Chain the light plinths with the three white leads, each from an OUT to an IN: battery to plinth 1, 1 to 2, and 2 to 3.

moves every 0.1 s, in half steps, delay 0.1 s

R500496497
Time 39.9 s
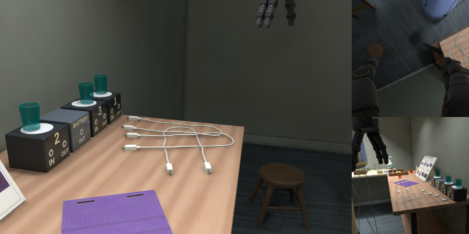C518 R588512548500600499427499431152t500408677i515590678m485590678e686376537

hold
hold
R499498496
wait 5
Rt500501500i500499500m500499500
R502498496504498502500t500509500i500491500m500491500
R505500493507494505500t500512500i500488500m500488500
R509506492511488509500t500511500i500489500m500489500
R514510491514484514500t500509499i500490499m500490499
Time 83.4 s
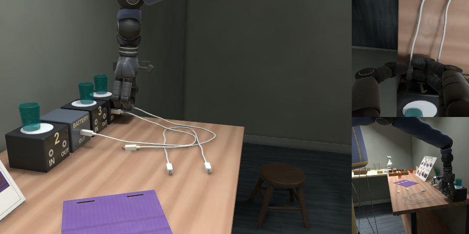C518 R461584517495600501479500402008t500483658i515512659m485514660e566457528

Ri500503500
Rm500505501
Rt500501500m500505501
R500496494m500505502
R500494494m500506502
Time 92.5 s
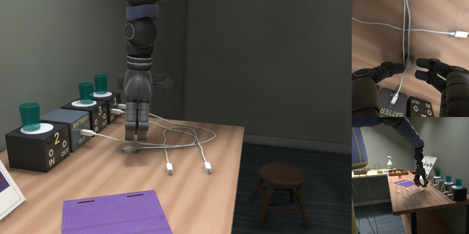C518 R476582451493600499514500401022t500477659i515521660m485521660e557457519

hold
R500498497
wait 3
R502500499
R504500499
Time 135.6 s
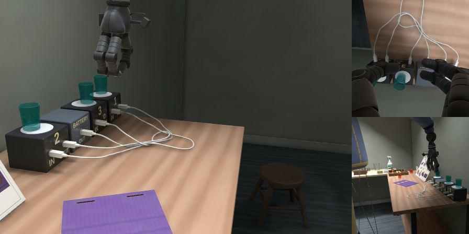C518 R461546474495600501477500403045t500465658i515533660m485533660e559424517

done
